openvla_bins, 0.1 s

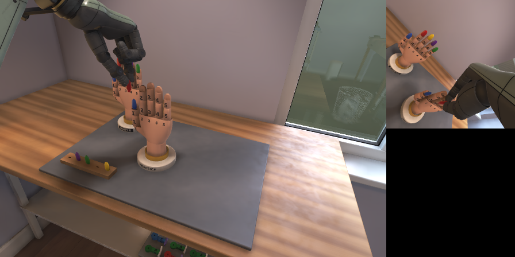R -153 -120 533, 28 87 40, 51 -49 71, 0, tips 19 46 149, 22 65 150, 8 52 85, -13 49 76. Base. Camera 1206, 6 -85 -52

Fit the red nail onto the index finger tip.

133 126 132 128 128 128 0 128 128 128 128 128 128 128 128 128 128 128 128 128 128 128
